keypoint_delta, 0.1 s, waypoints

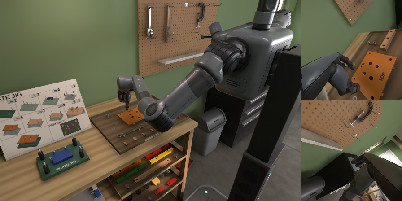R 485 330 1392, 30 93 21, 27 -29 92, 96, tips 17 -13 122, 29 106 123, 6 107 125, -18 107 121. L -140 574 965, -2 100 -2, 25 -1 -97, 28, tips 17 -16 124, 26 -76 125, 6 -44 75, -13 -40 67. Base. Camera 687, 1 49 87, 100 -1 0

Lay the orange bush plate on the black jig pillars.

R500500500500500500500500500t500500500i500500500m500500500r500500500 L516511515497500497503500507t500500500i500500500m500500500r500500500 B500500500
